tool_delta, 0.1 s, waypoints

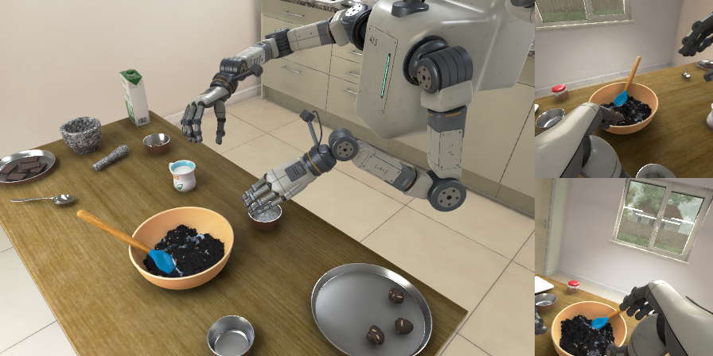R -141 483 854, 2 81 -59, -66 -43 -61, 50, tips 15 14 125, 21 80 125, 4 79 125, -12 80 122, -27 81 109. L 1 580 766, -41 83 38, 77 9 63, 96, tips 15 12 123, 21 -106 124, 4 -106 125, -13 -107 122, -28 -104 102. Camera 732, 0 58 82, 100 -1 0

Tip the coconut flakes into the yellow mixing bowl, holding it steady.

R485501553504493474499t500500500i500501500m500500500r500500500 L520530535492495506500
